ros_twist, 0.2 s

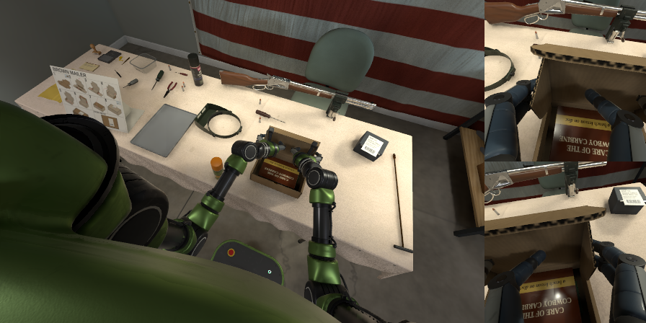R 618 -50 926, 80 -6 -60, -8 -100 0, 62, tips 0 -39 146, 12 40 147, -12 40 147. L 618 112 924, 80 5 -60, 6 -100 0, 62, tips 0 39 145, 12 -40 147, -12 -41 146. Base. Head 24 60. Camera 93 27 1627, 45 20 -87, 41 -91 0

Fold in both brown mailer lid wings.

right_twist: {linear: {x: -0.042, y: -0.023, z: -0.002}, angular: {x: -0.02, y: 0.16, z: -0.01}}
right_gripper: {position: 0.057}
right_thumb: {thumb_x: 0.000, thumb_y: 0.000, thumb_z: 0.000}
right_index: {index_x: 0.000, index_y: -0.005, index_z: 0.003}
right_middle: {middle_x: 0.000, middle_y: -0.005, middle_z: 0.001}
left_twist: {linear: {x: -0.040, y: 0.021, z: -0.001}, angular: {x: -0.02, y: 0.16, z: 0.03}}
left_gripper: {position: 0.058}
left_thumb: {thumb_x: 0.000, thumb_y: 0.000, thumb_z: 0.000}
left_index: {index_x: 0.000, index_y: 0.005, index_z: 0.000}
left_middle: {middle_x: 0.000, middle_y: 0.006, middle_z: 0.001}
cmd_vel: {linear: {x: 0.000, y: 0.000}, angular: {z: 0.00}}
head: {pan: 0.00, tilt: 0.00}
